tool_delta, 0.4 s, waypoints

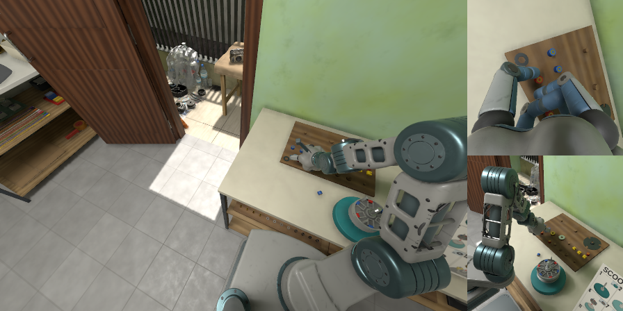R 316 686 459, -1 79 61, 100 0 1, 34, tips 0 -27 157, -15 0 130, 0 26 158, 23 0 97. Base. Camera 1542, 0 83 56, 100 0 0

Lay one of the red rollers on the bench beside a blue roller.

R483499519500500500501t500500500i498500497m500500500r501500502 B500500500
